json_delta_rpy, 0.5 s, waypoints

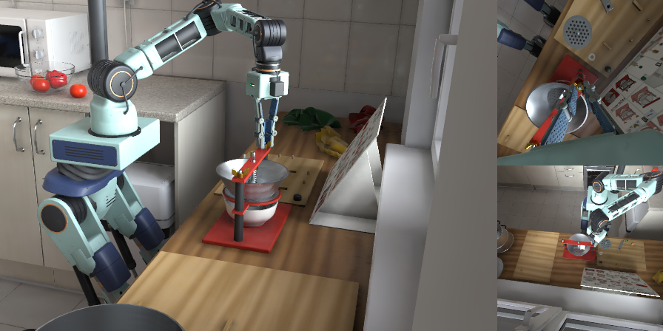R 477 -12 202, 0 0 -100, 63 78 0, 17. Base. Camera 794 -1444 663, -23 91 -34, 97 26 3

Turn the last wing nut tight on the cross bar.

{"arm": {"position": {"x": -2.0, "y": -0.3, "z": -0.1}, "rotation": {"roll": 0.0, "pitch": 0.4, "yaw": 30.1}, "grip": 0.38}, "base": {"forward": 0.1, "left": -0.1, "turn_left": 0.0}}
